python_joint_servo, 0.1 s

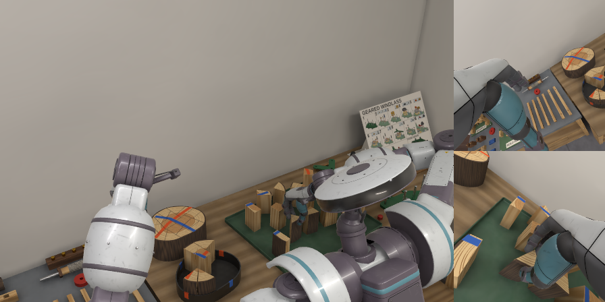R joints 131 65 -118 133 46 -62 77, 612 -222 109, 2 0 -100, 100 8 2, 31, tips 22 32 153, 30 82 154, 5 85 154. L joints 107 93 -31 122 100 -101 31, 434 476 515, 0 0 -100, -100 0 0, 119, tips 21 14 152, 30 -130 154, 6 -130 154. Torso joints 458. Base. Camera -606 812 1368, 73 -44 -52, -52 -85 -1
right.servo_j([2.281, 1.131, -2.063, 2.319, 0.810, -1.076, 1.348])
right.gripper.move(0.031)
right.move_thumb(0.022, 0.032, 0.153)
right.move_index(0.030, 0.082, 0.154)
right.move_middle(0.005, 0.085, 0.154)
left.servo_j([1.872, 1.631, -0.533, 2.133, 1.744, -1.761, 0.541])
left.gripper.move(0.119)
left.move_thumb(0.021, 0.014, 0.152)
left.move_index(0.030, -0.130, 0.154)
left.move_middle(0.006, -0.130, 0.154)
torso.move(0.458)
base.move(0.000, 0.000, 0.000)

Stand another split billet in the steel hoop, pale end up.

right.servo_j([2.332, 1.145, -2.021, 2.332, 0.901, -1.111, 1.299])
right.gripper.move(0.016)
right.move_thumb(0.022, 0.043, 0.150)
right.move_index(0.029, 0.076, 0.152)
right.move_middle(0.006, 0.080, 0.153)
left.servo_j([1.872, 1.634, -0.533, 2.134, 1.746, -1.759, 0.540])
